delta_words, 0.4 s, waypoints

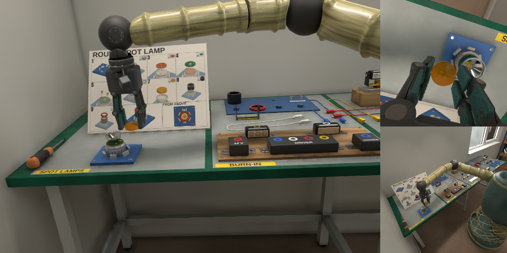R -181 266 781, 1 100 5, -100 1 6, 42. Base. Camera 367, -3 35 93, 100 7 0

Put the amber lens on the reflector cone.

R left 52 down 10 near 12 tipaway 1 close 4 B500500500
